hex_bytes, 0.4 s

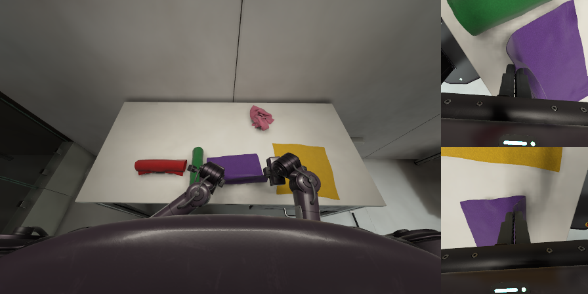R 222 668 262, -1 98 21, 5 21 -98, 2. L -27 670 229, 0 98 21, 45 -19 87, 2. Base. Head 0 58. Camera 1642, 0 85 53, 100 0 0

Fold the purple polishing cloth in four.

7CE61D8417037F47C1F8A91396F84C8E07957B6FFF800800800800800
